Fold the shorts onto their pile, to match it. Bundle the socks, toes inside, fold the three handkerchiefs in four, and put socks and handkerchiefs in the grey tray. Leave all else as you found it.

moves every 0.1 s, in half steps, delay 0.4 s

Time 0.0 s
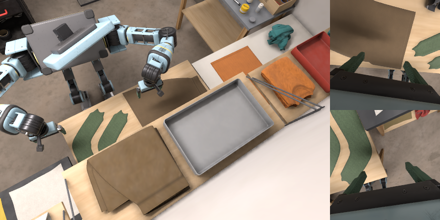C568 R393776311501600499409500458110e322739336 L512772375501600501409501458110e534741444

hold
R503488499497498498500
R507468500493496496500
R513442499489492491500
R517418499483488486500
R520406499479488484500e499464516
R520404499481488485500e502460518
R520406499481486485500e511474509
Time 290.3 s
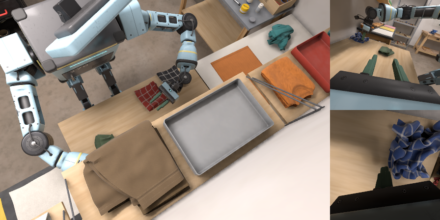C568 R483795255523596485446500416000e401727293 L517765353427521434433500574044e558733463

R502540487e520514510
R502528489
R498518492
R495514492
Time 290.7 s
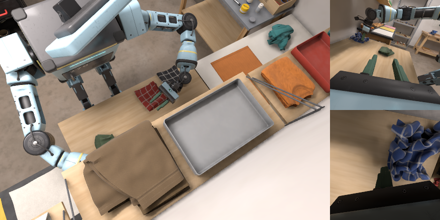C568 R483798254523596485446500416000e402728294 L517765353427521434433500574044e558733463

R496510495
R500510500
hold
hold
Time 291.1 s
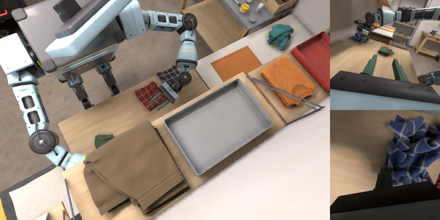C568 R483804251523596485446500416000e405731296 L517765353427521434433500574044e558733463

R503506507
R508506517
R513506528
R515506536
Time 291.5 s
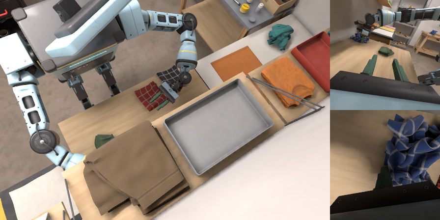C568 R483805251523596485446500416000e405732296 L517765353427521434433500574044e558733463

R515506539
R515506539
R518506543
R516506541
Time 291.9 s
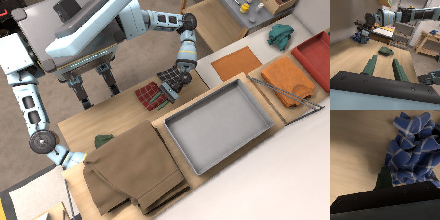C568 R485805255523596484446499416000e405732296 L517765353427521434433500574044e558733463

R515506536
R510504528502498501500
R505490518506492506500
R501476506508484510514e519478500
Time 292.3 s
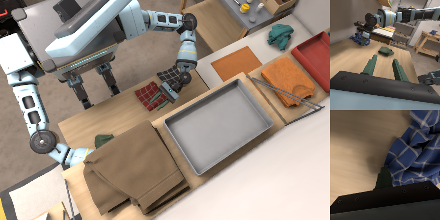C568 R489805263523596484446499416000e405732296 L517765353427521434433500574044e558733463

R499466502509478515500
R495470504510474521529
R492476505511474524500
R490482505509476523500
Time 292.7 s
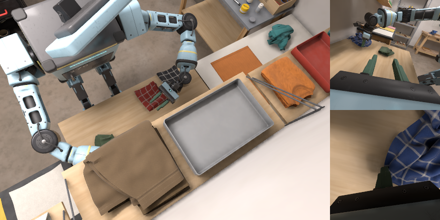C568 R490803268521597487449500414000e406732296 L517765353427521434433500574044e558733463

R493490503506484513500
hold
hold
hold
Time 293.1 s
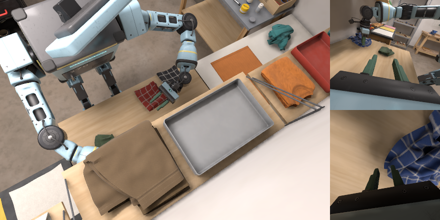C568 R489797269507600497467500406032e414727299 L517765353427521434433500574044e558733463

R508508498497514505484
R515516495495528508468
R512522500492532509500
R503526502491532506500
R500526500492528505500
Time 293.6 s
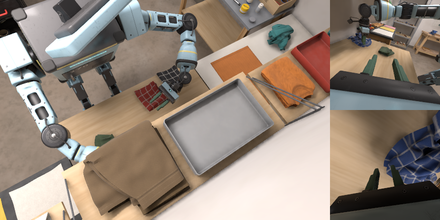C568 R488797269503600499472500404032e418726300 L517765353427521434433500574044e558733463

R496522495492522505500
R496516495495512504500
R494510494497504501500
R496508495
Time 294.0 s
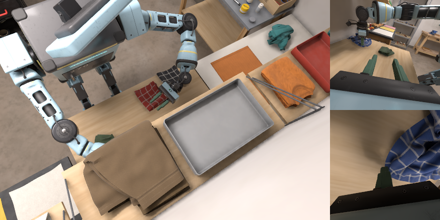C568 R491801269497600495451494413000e426728306 L518765353427521434433500574044e558733463

R496508495
R501506498
R499504497500500500512
R496504495503500499500
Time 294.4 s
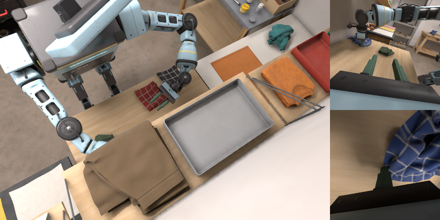C568 R490805268494599491442489419000e428730309 L518765353427521434433500574044e558733463

R492504490504500498522
R490502489504500498500
R490502489504500498531
R493504493504500498500
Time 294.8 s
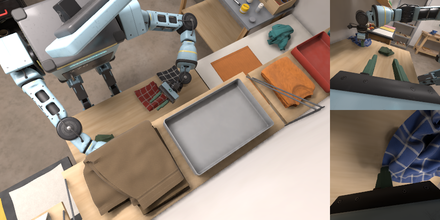C568 R489806267494599491442489419000e428731309 L517765353427521434433500574044e558733463

R494504494
R496504495501500498497
hold
R498494499503500499500
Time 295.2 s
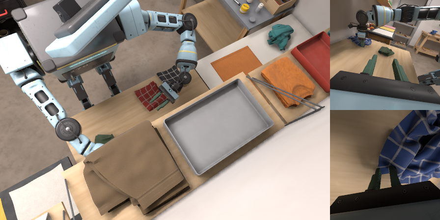C568 R488805265496600494442492419030e427731309 L517765353427521434433500574044e558733463

R500484500504498498500
R507476504504486498500
R513472513504474498500
R518470516503468499503
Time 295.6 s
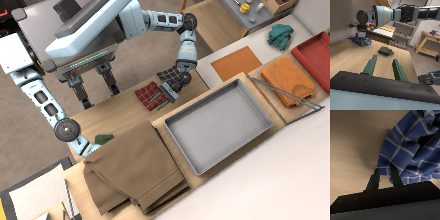C568 R487806264497600495441494419029e427731308 L517765353427521434433500574044e558733463

R514474512500470500500
R507486507500482500500
hold
R500498500
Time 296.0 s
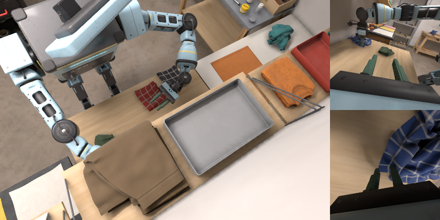C568 R489801266499600498450498413029e425729306 L517765353427521434433500574044e558733463

hold
hold
hold
R491514506500484500497e484500487
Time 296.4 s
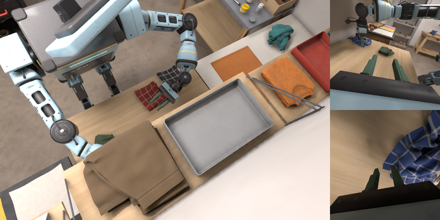C568 R490797267499600498463498407032e425727305 L517765353427521434433500574044e558733463

R484526513500470500500
R487530508500466500500
R496526502503468499500
R502524501503478499500
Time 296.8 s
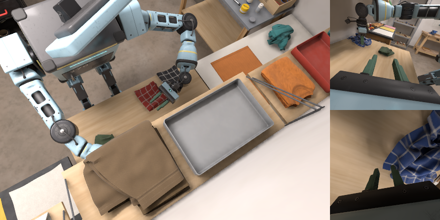C568 R490797267499600498464498407032e425727305 L517765353427521434433500574044e558733463

R502520501500488500500
R500514500
R498510499
hold
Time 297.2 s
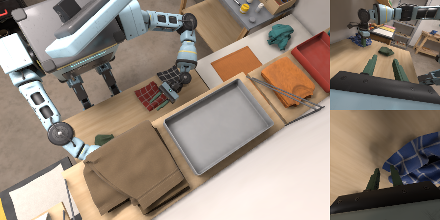C568 R488803269500600499488499401029e421729303 L517765353427521434433500574044e558733463

R500504500500500500493
R499504497
R499504494500500500488
R498506492
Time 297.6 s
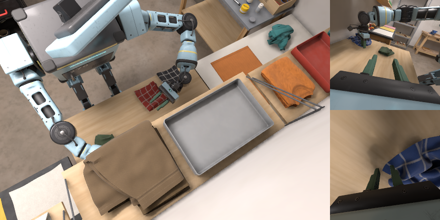C568 R488806269500600498491498400029e423731305 L517765353427521434433500574044e558733463

R498506492502500501492
R498506492
R499506494500500500495
R497506493
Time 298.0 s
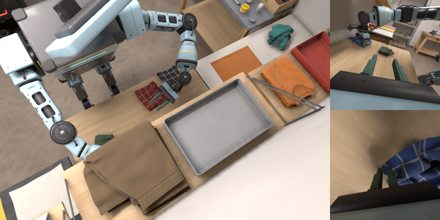C568 R488806268500600498492498400015e423731305 L517765353427521434433500574044e558733463

R497506493
hold
hold
R498506499
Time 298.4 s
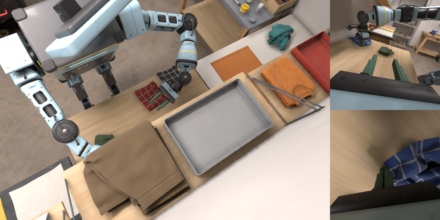C568 R488806266500600498492498400001e425731307 L517765353427521434433500574044e558733463

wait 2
R503494507498502499500
R507482514497504498500
R515468524496508495500
R525462535497510493500
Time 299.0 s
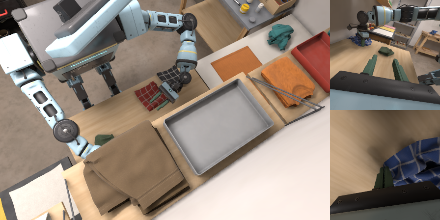C568 R488806266500600498492498400001e425731307 L517765353427521434433500574044e558733463

R535468542500510493500
R540476545503510492500e509486501
R543482547503510492500e514488507
R543486547503510492500e517494511
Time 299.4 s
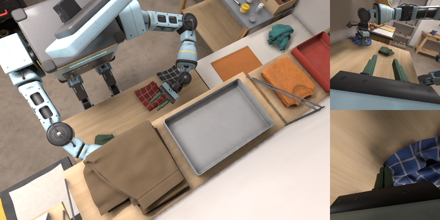C568 R491801270503600495488496401001e421729303 L517765353427521434433500574044e558733463

R545490548503510492500
R543494547503508492500
R542498549500508493500
R539498550499510494500
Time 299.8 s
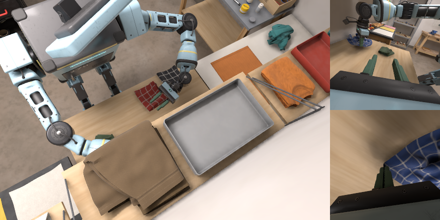C568 R499796280508600496480498402001e422726303 L518765353427521434433500574044e558733463

R538498551499510494500
R537498550499510494500
R530500541
R522500529499504497500
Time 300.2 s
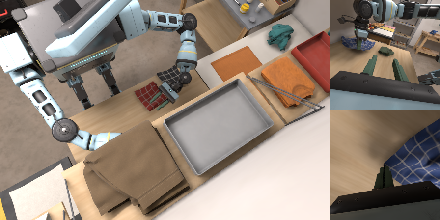C568 R509795290513599496473500404001e426726306 L517765353427521434433500574044e558733463

R510500514
R502500504
Re503492499
R500500500500502500500
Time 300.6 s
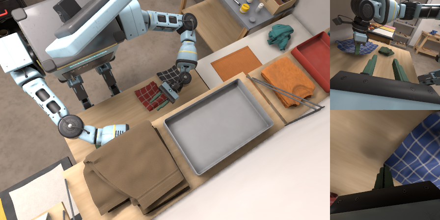C568 R516794300516599495468500405001e431727311 L517765353427521434433500574044e558733463

hold
hold
hold
B492500500
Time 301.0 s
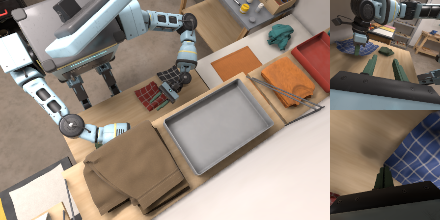C568 R517794301517598494467500406001e432727311 L517765353427521434433500574044e558733463

B478500500
B463500500
B452500500
B446501500
B444501500
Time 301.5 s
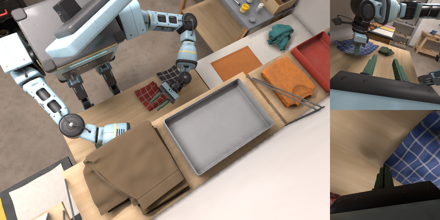C568 R517795302516598494466500406001e431726312 L517765353427521434433499574044e557733464

B447501500
B455500500
B467500500
B482500500
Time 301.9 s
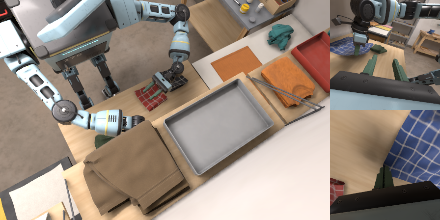C568 R506794319517598494466500406001e421726329 L506765370427521434433500574044e547733480

hold
L503504495500500500500
L502502497
hold
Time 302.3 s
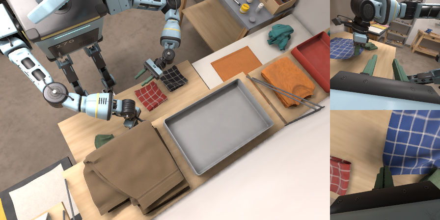C568 R495794337517598494466500406001e410726346 L495764388427521434433500574044e536733498

hold
hold
hold
R493486510
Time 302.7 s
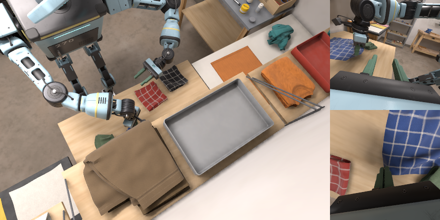C568 R495794337516598494466500406001e410726347 L495765388428521434433500574044e536733499

R486470525499502497500
R477452535
R473440542499504497500
R471432541499504497500
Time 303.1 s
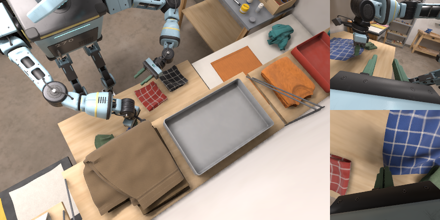C568 R495794337517598494466500406001e410726347 L495765388428521434433500574044e536733499

R471428536499504497500e478458476
R475424531e477454480
R476420525501502498500e482456484
R477420521501504498500e483458486
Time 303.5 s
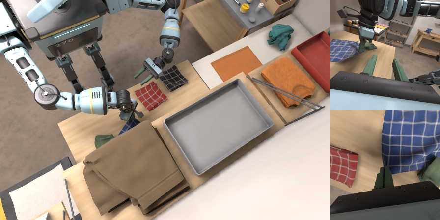C568 R490784344519598493464500407001e403721340 L495765388428521434433500574044e535733499

R476420518e483458489
R476418515498502499500e482456491
R476418515499504497500e479456491
R475420512
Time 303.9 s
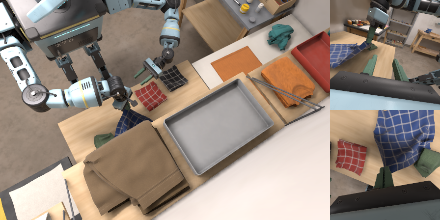C568 R484768351521597492462500407001e398712336 L495765388427521434433500574044e535733499

R475418510501502498500
R473420509499502497500
R470420506499504497500
R465422506
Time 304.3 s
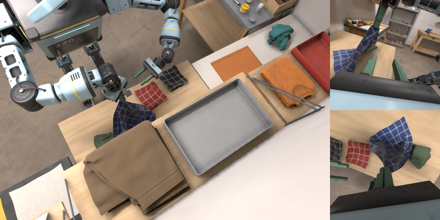C568 R479750355523597491460501408001e394702333 L495765388428521434433500574044e535733499

R463424502500504500500e475458498
R461426501500504500500e471458497
R458424499501504498500e469460499
R454428497e465462499
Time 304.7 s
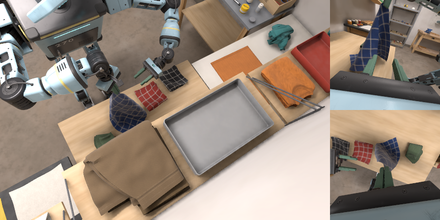C568 R472731357525596490458501409001e389694332 L495765388428521434433500574044e535733499

R454432494502504501500
R463444495500504500500
R473460497
R486482496
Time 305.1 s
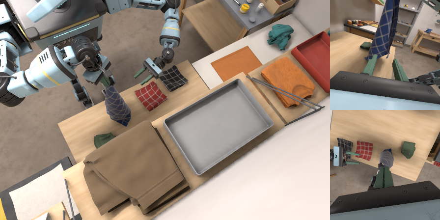C568 R463714357525596489456502410001e383685331 L495765388428521434433500574044e535733499

R497494498
hold
hold
hold
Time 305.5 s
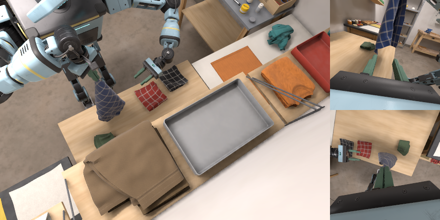C568 R455702356526596489454502411001e376679331 L495765388428521434433500574044e535733499

hold
hold
hold
hold
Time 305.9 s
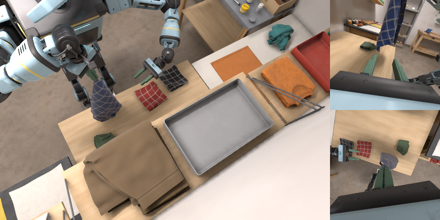C568 R454701356525596489454502411001e376679331 L495765388428521434433500574044e535733499

hold
hold
hold
hold
